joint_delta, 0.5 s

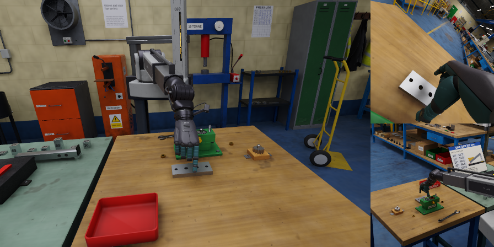R joints -27 82 168 -9 -47 15, 722 340 42, 0 -1 -100, 96 28 0, 65, tips 15 -10 122, 16 103 119, 6 38 90, -9 32 78, -18 32 70. Torso joints 709. Base. Camera 1295 414 394, -92 -15 -36, -15 99 -2

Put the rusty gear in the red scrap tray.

R503526485539481418479t500515498i500486501m500499498r500500499l501500500 B500500500
